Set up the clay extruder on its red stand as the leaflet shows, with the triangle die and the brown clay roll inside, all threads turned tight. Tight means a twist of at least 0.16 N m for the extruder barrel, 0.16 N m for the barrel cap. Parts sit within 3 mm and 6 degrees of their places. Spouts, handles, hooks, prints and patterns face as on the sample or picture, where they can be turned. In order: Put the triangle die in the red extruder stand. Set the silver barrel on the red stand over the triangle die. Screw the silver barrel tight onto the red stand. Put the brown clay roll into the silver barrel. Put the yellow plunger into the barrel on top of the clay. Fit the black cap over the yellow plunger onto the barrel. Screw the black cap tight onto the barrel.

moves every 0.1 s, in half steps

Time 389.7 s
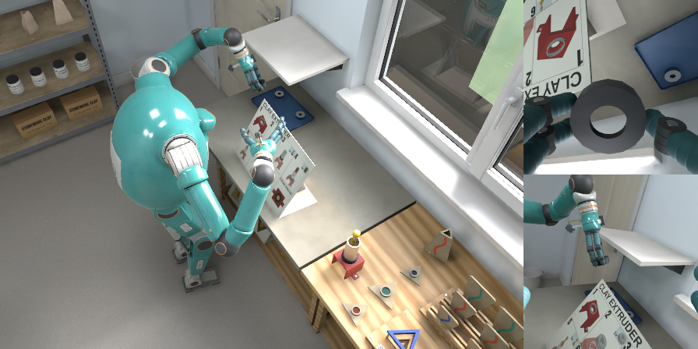C551 R504808549499507600595470503126t500425646i512574647m488574647e474867465 L502839640544588482508516598049t500533645i512466646m488467646e435826703

L545456388483490511500
L549458389486492511500
L550460394491494508500
L549462403496498504500
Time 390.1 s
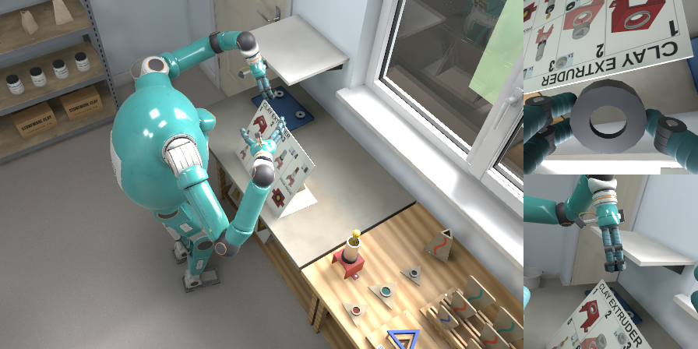C551 R504808549499507600595470503126t500425646i512574647m488574647e474867465 L511831618538590477502524597049t500533645i512466646m488467646e457818686

L538468427499502501500
L524476452500504500500
L510486476
hold
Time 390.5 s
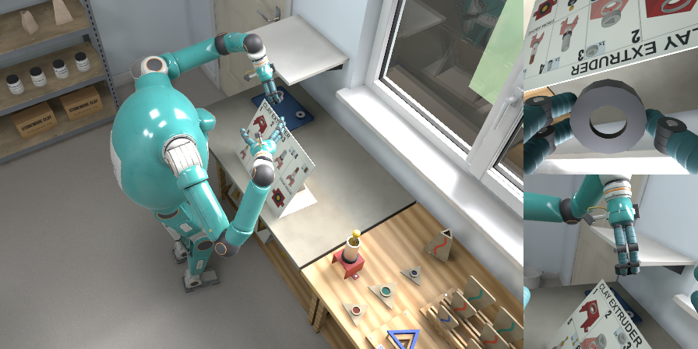C551 R503808549499507600595470503126t500425646i512574647m488574647e474867465 L516826606536590477503524597049t500533645i512466646m488467646e464812676

hold
hold
hold
hold
B500498499
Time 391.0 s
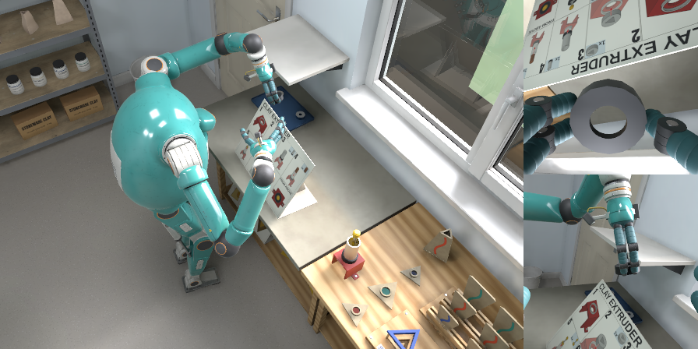C551 R503808549499507600595470503126t500425646i512574647m488574647e474867465 L516826607537590477503524597049t500533645i512466646m488467646e464813676

B501496498
B502493496
B502490495
B503487494
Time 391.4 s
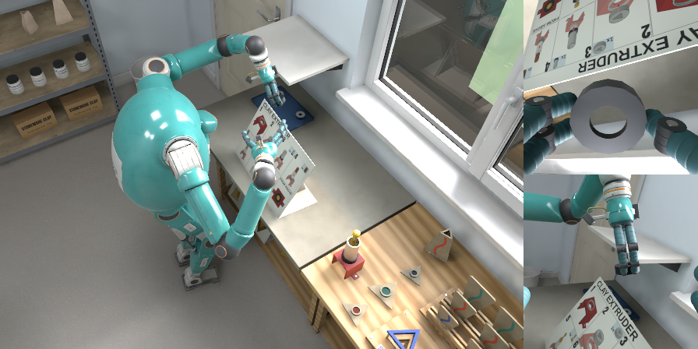C551 R505808546500507600595470502126t500425646i512574647m488574647e474867462 L518826603536590476504524597049t500533645i512466646m488467646e467813673

B504484492
B504481491
B504479490
B505477488
